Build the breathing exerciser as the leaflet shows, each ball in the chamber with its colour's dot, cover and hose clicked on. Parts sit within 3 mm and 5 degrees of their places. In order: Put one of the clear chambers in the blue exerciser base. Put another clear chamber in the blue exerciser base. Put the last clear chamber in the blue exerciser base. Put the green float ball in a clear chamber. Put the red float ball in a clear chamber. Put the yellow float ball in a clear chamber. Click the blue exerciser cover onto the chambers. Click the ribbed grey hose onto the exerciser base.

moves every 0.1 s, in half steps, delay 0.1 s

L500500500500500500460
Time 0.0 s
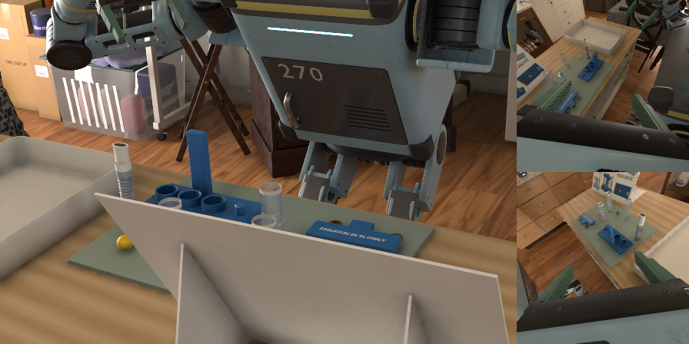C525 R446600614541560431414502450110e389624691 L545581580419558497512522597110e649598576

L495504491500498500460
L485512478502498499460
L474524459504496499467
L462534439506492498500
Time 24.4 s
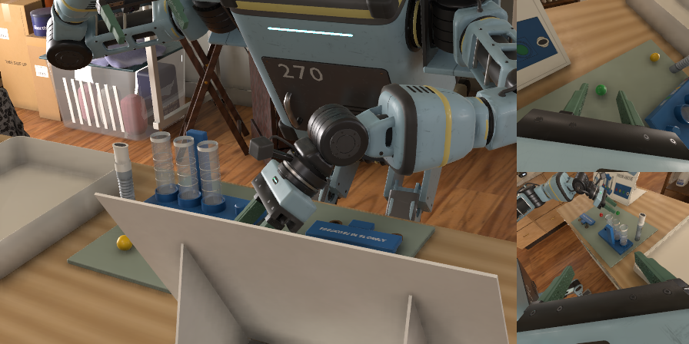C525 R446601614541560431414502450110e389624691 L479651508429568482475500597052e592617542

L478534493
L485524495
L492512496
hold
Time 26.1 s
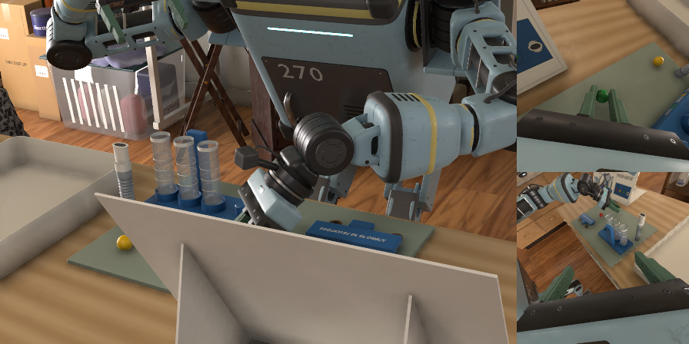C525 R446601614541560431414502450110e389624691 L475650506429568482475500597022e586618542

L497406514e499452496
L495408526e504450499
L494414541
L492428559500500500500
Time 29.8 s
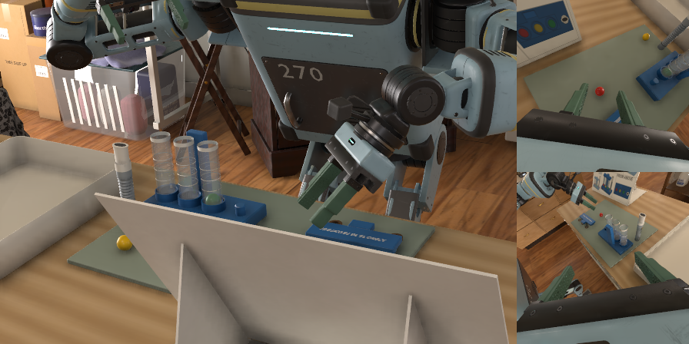C525 R446601614541560431414502450110e389624691 L508643516431570482475500597052e618611549

L502520499
L500508500
hold
hold
L489516500
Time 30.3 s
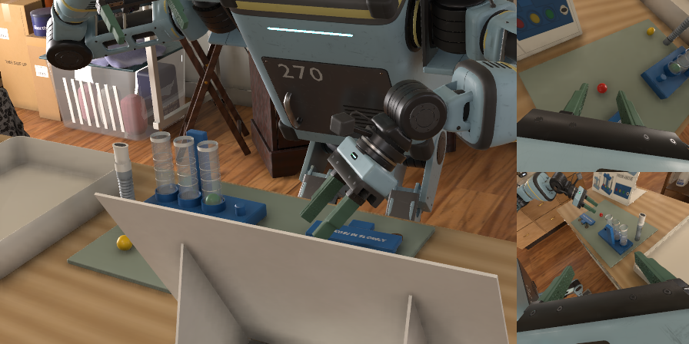C525 R446600614541560431414502450110e389624691 L508646516431570482475500597052e619613550

L480532497
L474542495
L474542495
L479536495
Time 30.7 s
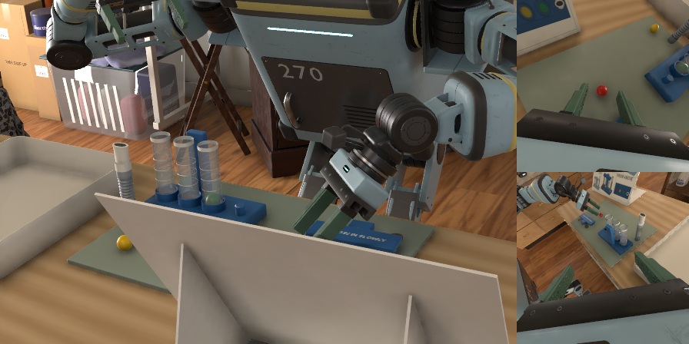C525 R446601614541560431414502450110e389624691 L504652515431570482475500597052e615615548

L484524497
L493512498
hold
L500500500
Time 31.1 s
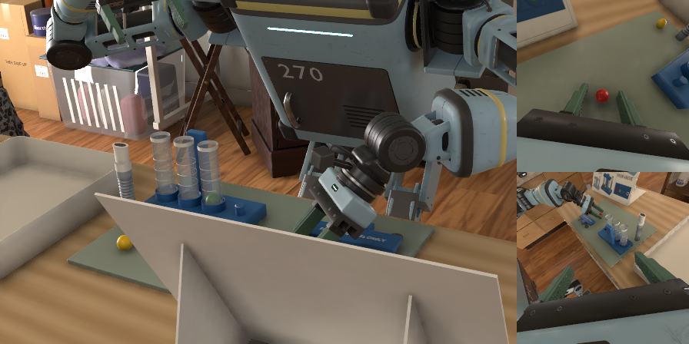C525 R446601614541560431414502450110e389624691 L501658514431570482475500597052e612618547

hold
L500500500500500500460
L500500500500500500460
L500500500500500500460
L500500500500500500468
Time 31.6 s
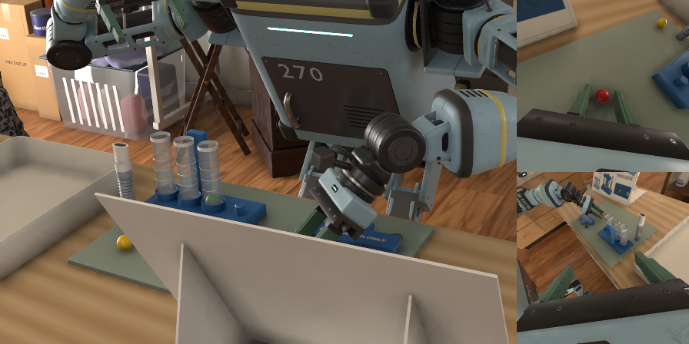C525 R446600614541560431414502450110e389624691 L501658514431570482475500597032e612618547

hold
hold
L500496500
L500480500
L500458500e499476496
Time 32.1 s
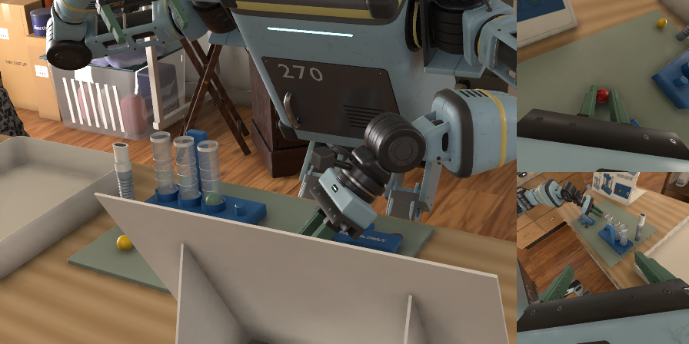C525 R446601614541560431414502450110e389624691 L501658514431570482475500597022e612618547

L496432501499506498500
L493410505499510498500
L484402515500512500500
L472402528500512500500
